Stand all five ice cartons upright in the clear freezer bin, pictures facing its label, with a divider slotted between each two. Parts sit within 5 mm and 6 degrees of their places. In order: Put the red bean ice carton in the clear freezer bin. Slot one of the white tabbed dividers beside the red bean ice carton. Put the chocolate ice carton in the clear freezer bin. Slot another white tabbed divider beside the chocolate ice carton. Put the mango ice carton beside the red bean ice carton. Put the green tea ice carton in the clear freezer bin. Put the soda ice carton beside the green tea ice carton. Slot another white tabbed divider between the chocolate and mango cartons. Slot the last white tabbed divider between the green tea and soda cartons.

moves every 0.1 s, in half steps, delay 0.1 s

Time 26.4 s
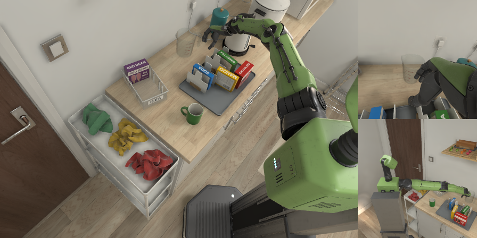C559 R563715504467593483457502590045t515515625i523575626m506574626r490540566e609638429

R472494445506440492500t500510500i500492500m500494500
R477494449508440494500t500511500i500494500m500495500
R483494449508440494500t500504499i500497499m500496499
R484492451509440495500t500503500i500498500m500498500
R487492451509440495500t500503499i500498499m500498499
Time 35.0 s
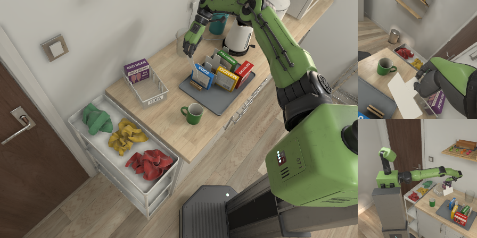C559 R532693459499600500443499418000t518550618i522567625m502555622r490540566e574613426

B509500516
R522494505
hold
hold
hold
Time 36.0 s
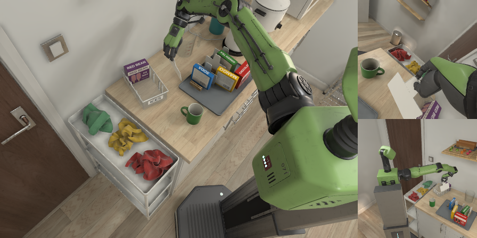C559 R516693454500600500449500414000t518550618i522567625m502555622r490540566e560613424

R493500504498510501500
R486498509498524504500
R477498517497540507500
R467498523495552508500
R452496525495558510500
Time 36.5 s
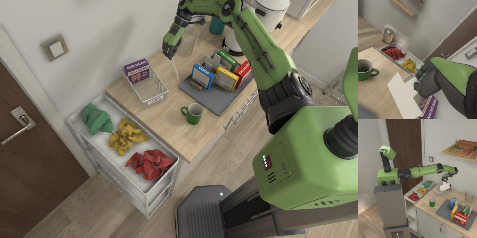C559 R513693456498600499436497424000t518550618i522567625m502555622r490540566e563614424

R440496526496560512500
R429494526497560511500
R424490526499560513500
R422486526501560513500
R421486524501560513500
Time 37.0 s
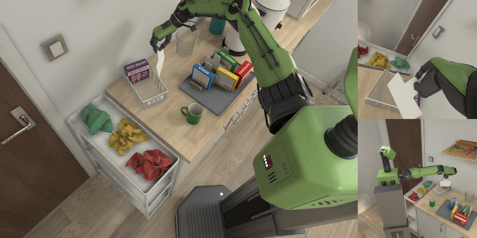C559 R497691463487599499406488467000t518550618i522567625m502555622r490540566e567615425

R423484520503560512500
R428488517505560511500
R440494509506558510500
R454504503506554510500
R470508498505542508500
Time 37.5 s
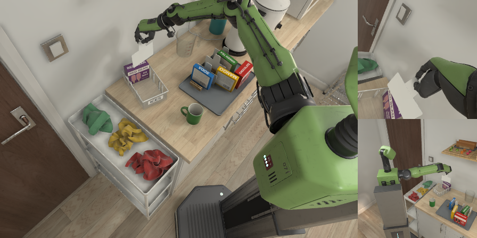C559 R479688468480597510404478519000t518550618i522567625m502555622r490540566e564610424

R485510495503528505500
R495506496501514502500
R499502498
R500500500502500499500
hold
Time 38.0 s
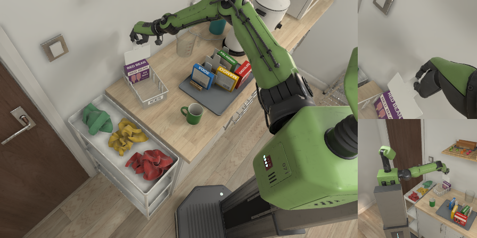C559 R474690468479596517412473540000t518550618i522567625m502555622r490540566e559607423

hold
hold
hold
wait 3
R500504500
R500518500e500520500
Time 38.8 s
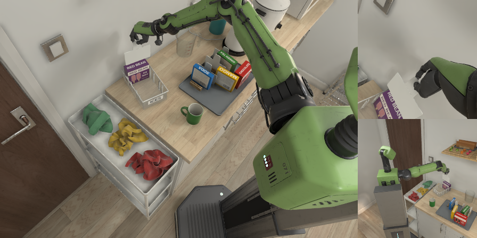C559 R474690468479596518412474540000t518550618i522567625m502555622r490540566e559607423

R500534500e500536500
R500544500e500544500
R500544500e500544500
R500532500e500534500
R500514500e500516500
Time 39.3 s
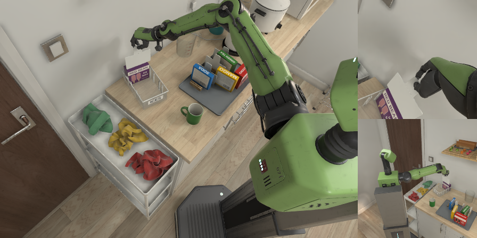C559 R475699468479596518412474540000t518550618i522567625m502555622r490540566e559616423

hold
R501498497
hold
hold
R500500500501502502500
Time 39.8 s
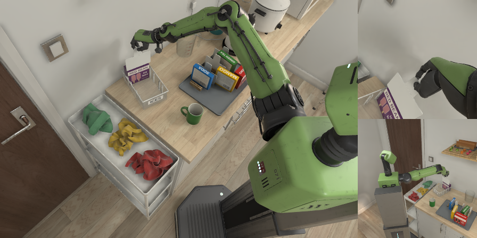C559 R475700468479596518412474540000t518550618i522567625m502555622r490540566e559618423

hold
hold
R502498499
hold
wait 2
R500504500
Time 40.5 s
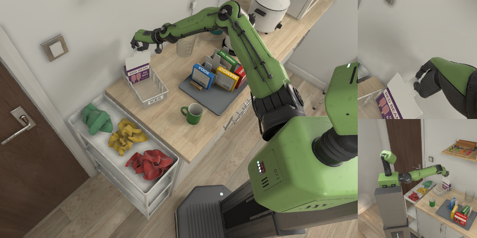C559 R475700468479596519413473540000t518550618i522567625m502555622r490540566e559618423

R500514500e503518501
R500526500e503530501
R500530500e503532501
R500518500e503522501
Re501508502
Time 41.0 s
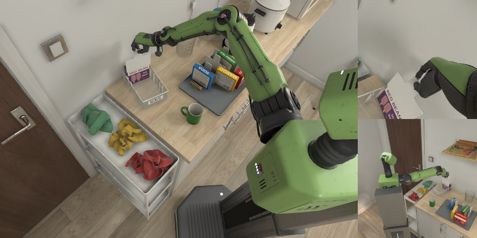C559 R475705468478596518413473540000t518550618i522567625m502555622r490540566e559623423

hold
R501498497500500500500
hold
hold
R500508500e503510501
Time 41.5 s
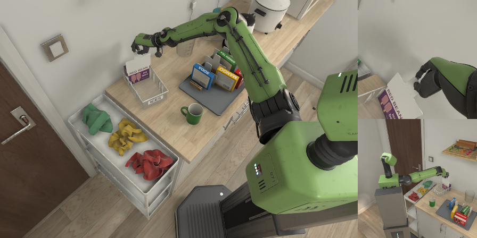C559 R475706468478596518413473540000t518550618i522567625m502555622r490540566e559623423

R500522500e503524501
R500536500e500538500
R498540501e500542500
R498536501e500538500
R499520498e500522500
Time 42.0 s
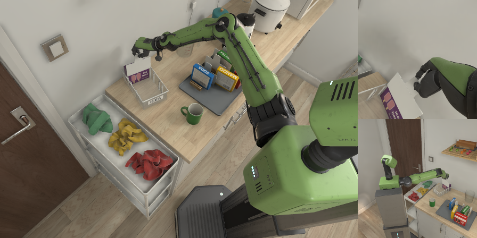C559 R475712468478596518413473540000t518550618i522567625m502555622r490540566e559630423

hold
hold
hold
hold
hold
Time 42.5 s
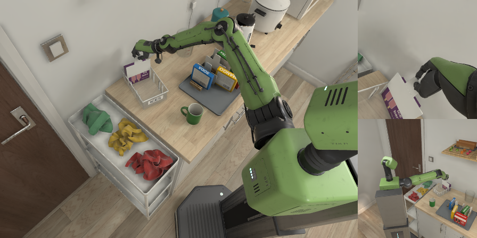C559 R475715468478596518413472540000t518550618i522567625m502555622r490540566e559633423

R500506500e500508500
R500520500e500522500
R500538500e500538500
R500550500e497546499
R498556501e497546499
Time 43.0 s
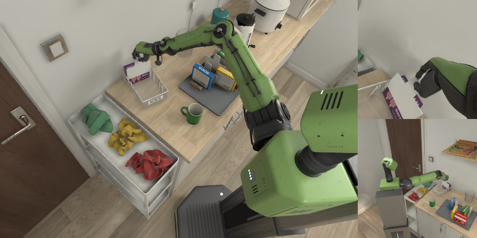C559 R475719468478596518413473540000t518550618i522567625m502555622r490540566e559637423

R498552501e497544499
R497544499e500546500
R497530499e506540501
hold
hold
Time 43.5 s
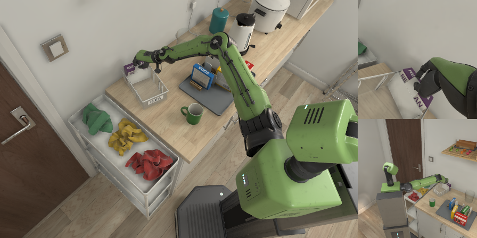C559 R475731468478596518413473540000t518550618i522567625m502555622r490540566e559649423

hold
hold
hold
Rt499505497i500498499m501496498
Rt500501500i500499500m500499500
Rt500499500i500501500m500501500
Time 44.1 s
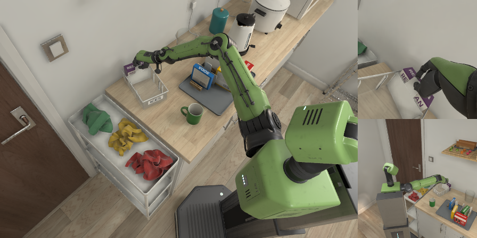C559 R475731468478596518413472540000t518550618i522567625m503556622r490540566e559649423

Rt500498500i500502500m500502500
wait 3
Ri500499500
Ri500496500
Ri500495500
hold
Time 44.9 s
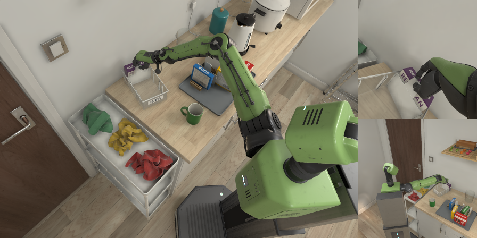C559 R475731468478596518413472540001t519547618i522568625m503558622r490540566e559649423

Ri500497500
R500498500i500497500
R500492500t499501500i500496500e500492500
R502484499i500496499e501484502
R502482499t499502499e503482501
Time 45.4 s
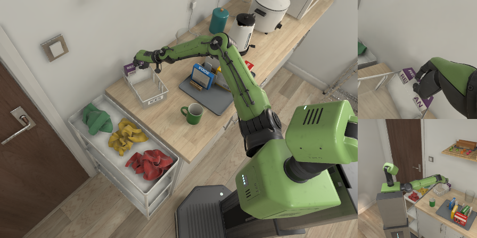C559 R474730468478596518413473540000t518546619i522565626m503558622r490540566e559649423

hold
Rt500503499
hold
Rt499504499
Ri500496499
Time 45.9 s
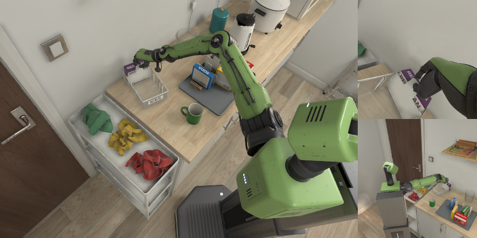C559 R475729468478596518413473540000t518546619i522565625m503558622r490540566e559647423

Rt499501499i500499499m499502500
hold
Rt499500498
Rm500501500
Ri500499499
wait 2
Ri499500500
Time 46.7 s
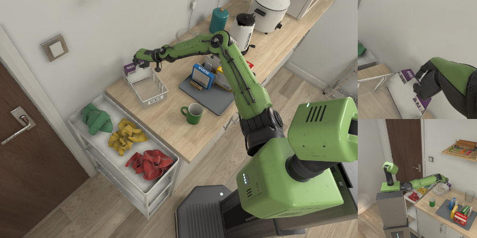C559 R475729468478596518413473540002t518546618i522566624m502560622r490540566e559647423

Rt500500501
hold
hold
hold
Rt499491502i501503501m500504501
Rt497482504i502505501m502507502
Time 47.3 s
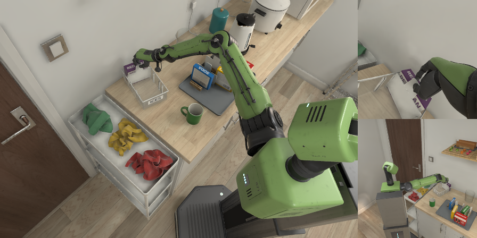C559 R475729468478596518413473540003t518545619i521566624m502560622r490540566e559647423

Rt497482505i502504501m503507502
Ri501501500m503505502
Rt500494501m502503501
hold
Rt500498500m501501500
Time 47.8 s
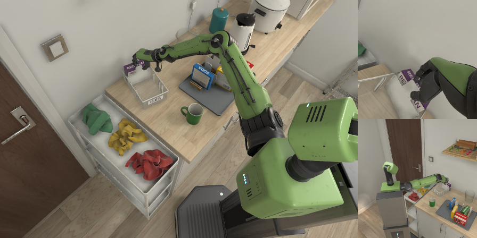C559 R475729468478596518413472540029t515526624i523570625m505568625r490540566e559647423

hold
hold
R500496500
R500486500e500486500
R499468498e500470500
R501454497e503460501
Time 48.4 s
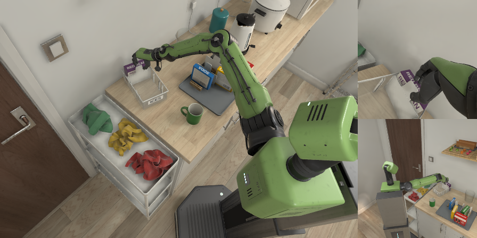C559 R475727468478596518413473540031t515524624i523570625m506569625r490540566e559645423

R501448497e504454502
R503452498e503456501
R502464499e500462500
R502482499e500480500
hold
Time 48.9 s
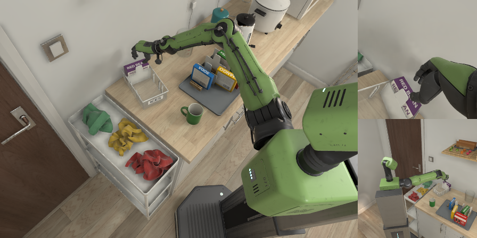C559 R475715468478596518413472540031t515524624i523570625m506569625r490540566e560634423

R498500501
hold
hold
hold
B496500494
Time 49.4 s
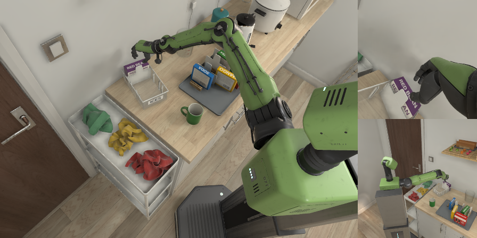C559 R475715468478596518413473540031t515524624i523570625m506569625r490540566e559633423

B486500480
B474501462
R512496504 B464502446
B456503435
R511496502 B451503429
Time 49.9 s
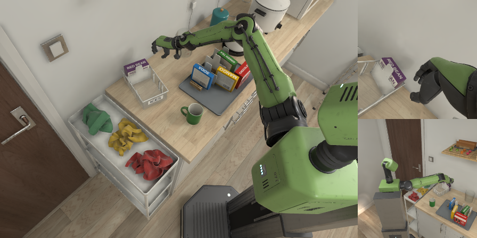C559 R506716482481596521418473550031t515524624i523570625m506569625r490540566e579633427

B449504427
B451504429
R497498497 B455503436
B464502449
R491500498 B473502462
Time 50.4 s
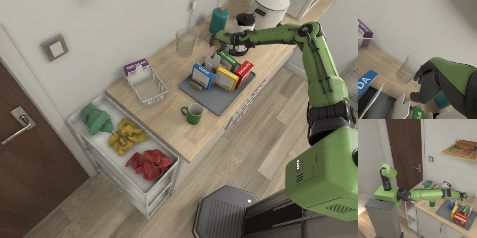C559 R580715500486596525433472569031t515524624i523570625m506569625r490540566e638634428

B485501478
R488502499
R488502499
hold
hold
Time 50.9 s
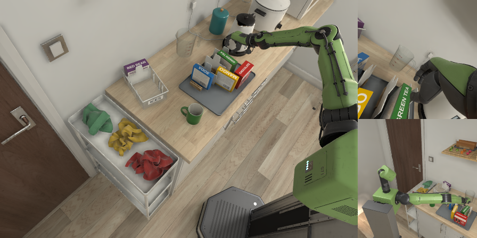C559 R595715501488596526436473572031t515524624i523570625m506569625r490540566e655633426

hold
R511500495493496503500t500496500i500504500m500504500
R514506490484492506500t500488500i500512500m500513500
R528514483473486508500t500480500i500519500m500520500
R547520474464482510500
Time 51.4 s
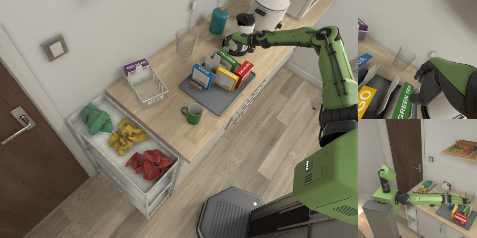C559 R597716499484597518434476572047t515516624i523578625m506578625r490540566e656634425

R565524464459482511500
R573524455459484511500t500497500
R577522450459484511500
R575518449463486509500
R558512460472492505500
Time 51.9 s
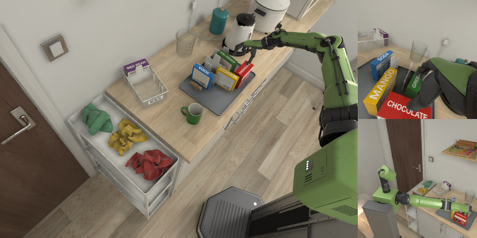C559 R614722488475595480425494566072t515503624i523590625m506590625r490540566e665643424

R535508473482494502500
R514502486
R503500495
hold
hold
R500498500
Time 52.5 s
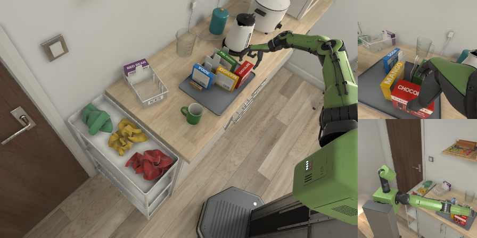C559 R621724483474591469423500564072t515503624i523590625m506590625r490540566e668646423

R497496501
hold
R496498499
hold
R498500499
hold
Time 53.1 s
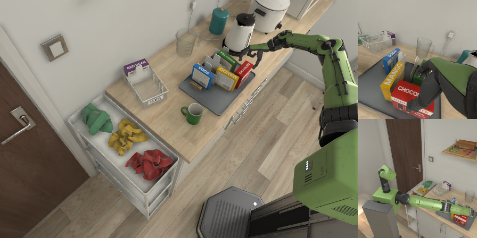C559 R620723483474591469423500564072t515503624i523590625m506590625r490540566e668645423

R500510500e500510500
R500526500e500526500
R500544500e500540500
R500550500e500546500
R500548500e500546500
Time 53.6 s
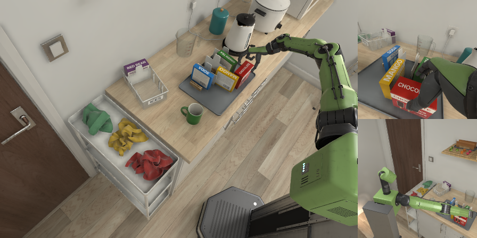C559 R620730482474591469423500564072t515503624i523590625m506590625r490540566e668650423

R499538502e497542501
R500524500e497526501
hold
Rm497499501
hold
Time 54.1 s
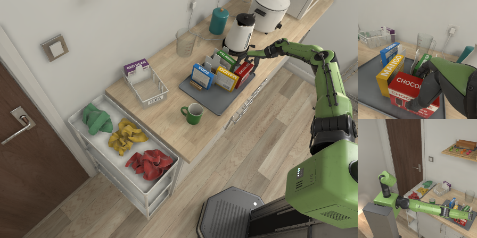C559 R620735483472592471423497564072t515503624i523590625m509591624r490540566e668659423

Rm496499502
Rt500502500i499499500m497500501
Rt502513501i498493500m498500500
Rt501512501i500497501
Rt501512500i502493500
